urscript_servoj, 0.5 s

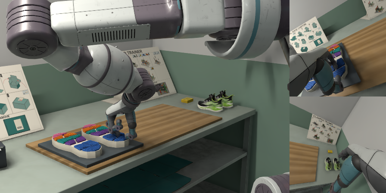R joints 72 48 -49 120 -130 96 -125, 651 -183 333, 0 0 -100, 100 0 0, 119, tips 21 -14 152, 30 130 154, 6 130 155. L joints 86 84 -116 138 17 -71 114, 422 384 53, 5 -7 -100, -81 -58 0, 17, tips 24 -31 134, 26 -81 135, 9 -56 79. Torso joints 555. Base. Camera -872 719 539, 92 -30 -24, -31 -95 0
servoj([1.2562, 0.8362, -0.8542, 2.0995, -2.2726, 1.6781, -2.1883]) # right
rq_move(0) # right
set_thumb([0.021, -0.014, 0.152]) # right
set_index([0.030, 0.130, 0.154]) # right
set_middle([0.006, 0.130, 0.155]) # right
servoj([1.4978, 1.4631, -2.0269, 2.4086, 0.2995, -1.2440, 1.9914]) # left
rq_move(219) # left
set_thumb([0.024, -0.031, 0.134]) # left
set_index([0.026, -0.081, 0.135]) # left
set_middle([0.009, -0.056, 0.079]) # left
set_torso([0.555])
set_base([0.000, 0.000, 0.0000])

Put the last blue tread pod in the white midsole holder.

servoj([1.2560, 0.8366, -0.8539, 2.0984, -2.2723, 1.6770, -2.1892]) # right
servoj([1.5228, 1.4348, -2.0056, 2.4200, 0.3771, -1.3398, 1.9292]) # left
rq_move(217) # left
set_index([0.026, -0.084, 0.136]) # left
set_middle([0.009, -0.056, 0.078]) # left
set_base([0.000, 0.000, -0.0003])
